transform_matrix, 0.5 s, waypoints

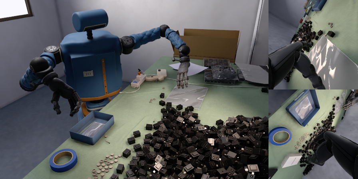R 771 -211 976, 84 -6 -54, -23 85 -46, 40, tips 17 19 124, 26 75 125, 6 75 124, -15 75 121. L 465 524 827, 25 18 -95, -69 72 -5, 96, tips 16 30 113, 31 -122 113, 6 -123 114, -20 -123 111. Camera 1553 -164 1420, -85 27 -44, 32 94 -5
right matrix: -0.487 -0.233 0.842 0.771 -0.516 0.854 -0.062 -0.211 -0.705 -0.465 -0.536 0.976; gripper: 0.040; thumb: 0.017 0.019 0.124; index: 0.026 0.075 0.125; middle: 0.006 0.075 0.124; ring: -0.015 0.075 0.121
left matrix: -0.678 -0.691 0.250 0.465 -0.669 0.721 0.179 0.524 -0.304 -0.046 -0.951 0.827; gripper: 0.096; thumb: 0.016 0.030 0.113; index: 0.031 -0.122 0.113; middle: 0.006 -0.123 0.114; ring: -0.020 -0.123 0.111

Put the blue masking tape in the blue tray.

right matrix: -0.780 0.094 0.619 0.784 -0.006 0.987 -0.158 -0.277 -0.626 -0.127 -0.769 0.895; middle: 0.006 0.075 0.125
left matrix: -0.678 -0.691 0.252 0.466 -0.670 0.721 0.177 0.524 -0.304 -0.049 -0.952 0.827
